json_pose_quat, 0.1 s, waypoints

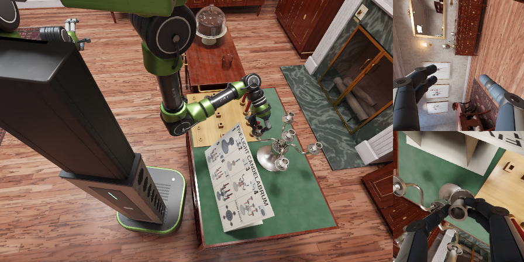R 206 -596 1020, -17 -20 -97, 68 68 -26, 21, tips 0 -19 145, 12 18 146, -12 20 146. L 501 327 1232, 95 24 -18, -17 -4 -98, 80, tips 0 49 146, 12 -48 147, -12 -48 147. Base. Camera -347 -345 1817, 53 5 -85, 12 -99 2
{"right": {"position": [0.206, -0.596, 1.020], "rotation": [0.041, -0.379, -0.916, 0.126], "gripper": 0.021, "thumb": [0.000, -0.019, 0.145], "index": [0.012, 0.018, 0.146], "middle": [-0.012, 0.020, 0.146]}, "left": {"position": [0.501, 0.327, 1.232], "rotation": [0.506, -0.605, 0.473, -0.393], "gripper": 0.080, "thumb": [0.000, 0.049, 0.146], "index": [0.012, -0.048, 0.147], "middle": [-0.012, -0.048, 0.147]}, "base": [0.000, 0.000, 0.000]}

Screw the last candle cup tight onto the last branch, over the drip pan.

{"right": {"position": [0.207, -0.597, 1.020], "rotation": [0.055, -0.494, -0.859, 0.120], "gripper": 0.007, "thumb": [0.000, -0.008, 0.141], "index": [0.012, 0.006, 0.142], "middle": [-0.012, 0.009, 0.142]}, "left": {"position": [0.501, 0.326, 1.232], "rotation": [0.506, -0.606, 0.476, -0.387], "index": [0.012, -0.048, 0.146], "middle": [-0.012, -0.048, 0.146]}}
